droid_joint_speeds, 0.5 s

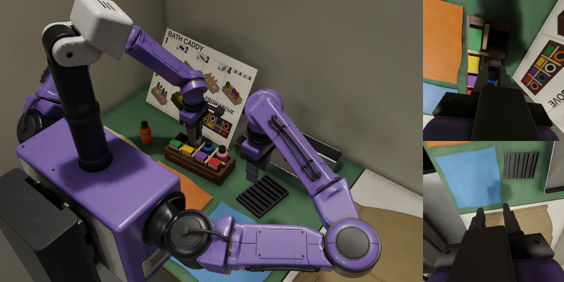R joints 111 65 93 131 -25 -125 21, 357 -206 271, 0 0 -100, 100 1 0, 39. L joints 135 9 27 103 129 51 -53, 487 119 105, 0 0 -100, 99 11 0, 23. Torso joints 720. Base. Camera -251 -552 1062, 55 45 -70, 63 -78 0

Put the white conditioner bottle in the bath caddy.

[0.00, -0.01, 0.00, -0.01, 0.00, 0.00, 0.00, 0.59, -0.04, 0.00, -0.01, -0.01, -0.01, -0.03, 0.02, 0.85, 0.000, 0.000, 0.000, 0.000]
